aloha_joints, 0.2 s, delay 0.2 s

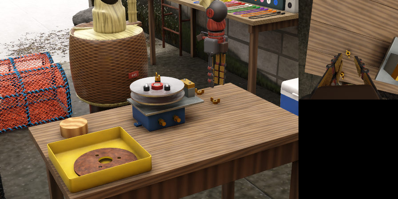R joints -3 34 26 78 0 42 0, 685 39 99, 0 0 -100, 7 -100 0, 39. Torso joints 265. Base. Camera 1846 -1271 727, -71 59 -37, 65 76 -4
[-0.059, 0.595, 0.453, 1.353, -0.003, 0.735, -0.008, 0.30, 0.265, 0.000, 0.000, 0.000]

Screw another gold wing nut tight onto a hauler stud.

[-0.057, 0.631, 0.474, 1.343, 0.000, 0.678, -0.058, 0.30, 0.265, 0.000, 0.000, 0.000]
